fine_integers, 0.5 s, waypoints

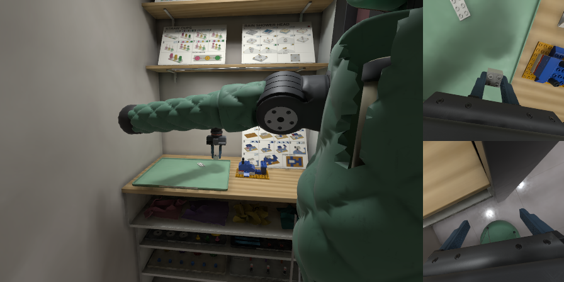R 423 -61 24, 34 0 -94, 0 -100 0, 110. L 620 594 113, 0 0 -100, 18 -98 0, 30. Base. Camera -504 241 472, 92 31 -22, 32 -95 0
42318,-6087,2441,30922,-11,5445,11000,62016,59432,11289,-31261,-2769,32,3044,0,0,0

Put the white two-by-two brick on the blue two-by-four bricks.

42344,-6104,2422,30924,-14,5459,11000,67144,45822,12822,-31277,-2508,55,2040,5,-5,-6
